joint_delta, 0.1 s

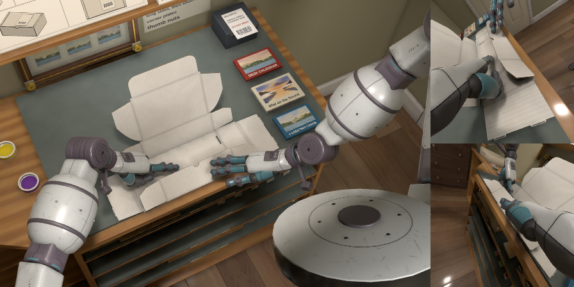R joints -37 142 17 130 153 23 -47, 521 -125 844, -2 15 -99, 69 71 10, 34, tips 72 128 92, 38 177 119, 1 187 128. L joints 74 45 -58 95 85 -72 -49, 686 176 819, -1 11 -99, -6 99 11, 0, tips 37 -102 107, 39 -183 112, 7 -50 80. Torso joints 463. Base. Camera -50 345 2261, 45 -26 -85, -46 -89 3

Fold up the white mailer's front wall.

R512484492522512501487495t501500500i500500500m493489510 L509495485501478484503500t499500501i502511513m500500500 T499 B500500500
